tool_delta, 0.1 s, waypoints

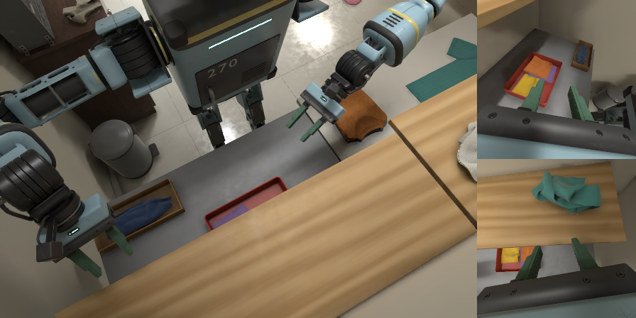R -271 566 32, 31 82 -49, -81 -4 -58, 55. L 120 724 371, -65 54 -54, -63 2 78, 45. Base. Camera 1045, -5 93 37, 100 6 0

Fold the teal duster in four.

R540523524494505514500 L501499497500504498500 B500500500
